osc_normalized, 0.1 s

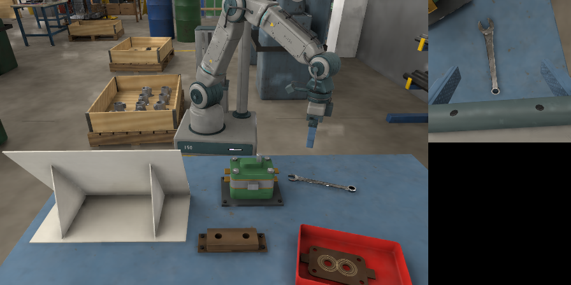R 366 382 166, -1 0 -100, -97 26 0, 110. Base. Camera 1234 164 635, -86 -10 -51, -11 99 -1

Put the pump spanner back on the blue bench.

done
